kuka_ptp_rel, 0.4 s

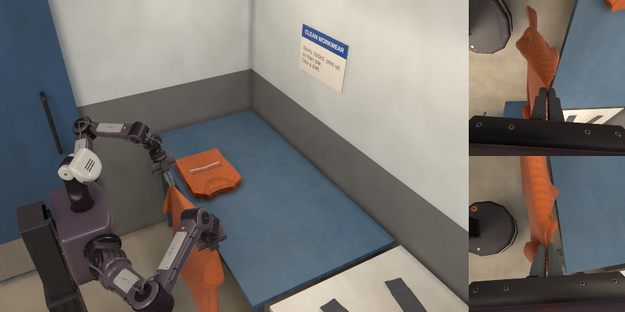R joints 149 69 -127 119 -71 33 58, 437 -228 1074, 18 39 -90, 98 -8 16, 3. L joints 142 66 -119 122 -68 31 65, 435 187 1073, 18 -40 -90, 98 7 17, 3. Torso joints 673. Base. Camera 41 -1199 2237, 37 72 -58, 88 -47 -1

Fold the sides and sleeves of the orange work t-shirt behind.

R: PTP_REL {A1 -11.17, A2 -2.66, A3 0.96, A4 -0.33, A5 5.45, A6 -10.37, A7 -0.71}
R: GRIP(0.7)
L: PTP_REL {A1 -7.45, A2 -3.20, A3 -3.40, A4 -1.30, A5 4.59, A6 -9.82, A7 -1.86}
L: GRIP(3.8)
